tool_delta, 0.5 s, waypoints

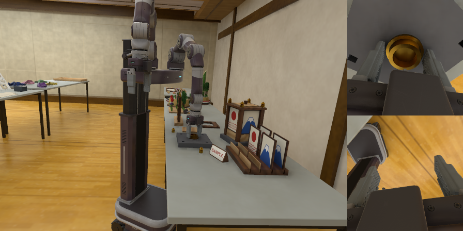R -133 94 870, 0 100 0, -45 0 -89, 94. L 145 395 1245, 0 100 0, -89 0 -46, 66. Base. Camera 443, 1 22 98, 100 -5 0

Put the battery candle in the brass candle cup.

R500500500500500500500 L469443443500500496497 B500500500
